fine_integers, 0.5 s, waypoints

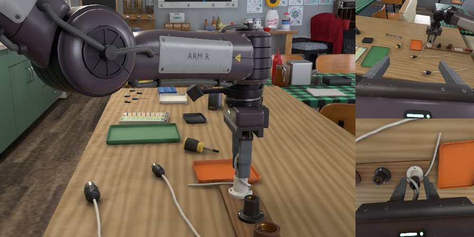R 636 -314 68, 0 -1 -100, 77 64 0, 38. L 456 97 335, 59 -66 -47, -74 -67 0, 110. Camera -13 -623 357, 79 55 -27, 57 -82 -1
63564,-31435,6780,13247,28409,-119,3771,45622,9691,33547,21736,-9715,13142,11000

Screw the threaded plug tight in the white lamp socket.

63554,-31495,6709,-3556,31246,-6,3771,45620,9680,33513,21740,-9722,13150,11000
